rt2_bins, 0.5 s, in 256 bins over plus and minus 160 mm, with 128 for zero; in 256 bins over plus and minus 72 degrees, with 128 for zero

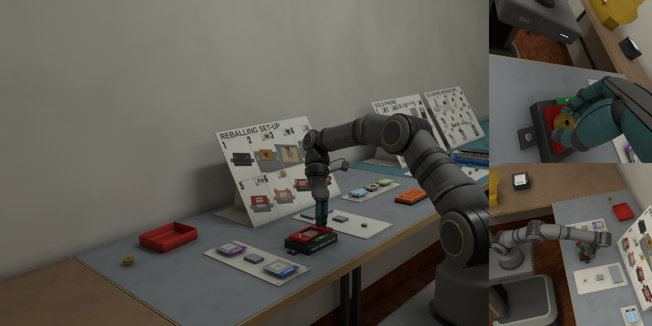R 479 -99 52, 1 -1 -100, -60 80 -1, 17, tips 13 24 104, 18 54 105, 3 54 105. Base. Camera -229 838 487, 71 -67 -23, -69 -72 -5

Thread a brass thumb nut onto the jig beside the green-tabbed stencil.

0 129 129 128 129 128 22 248 128 128 128 128 128 128 128 128 128 128 128 128
